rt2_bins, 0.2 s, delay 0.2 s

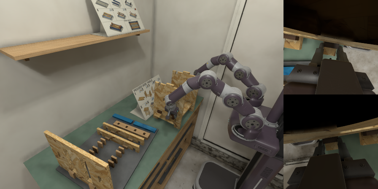R 515 -180 939, -1 47 -88, 100 -1 -1, 39. L 517 181 938, 3 -46 -89, -100 -1 -3, 39. Base. Camera 167 1045 1678, 52 -68 -52, -80 -61 0

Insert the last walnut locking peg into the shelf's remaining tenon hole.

0 128 128 120 128 128 128 176 128 128 120 129 128 128 176 128 128 128
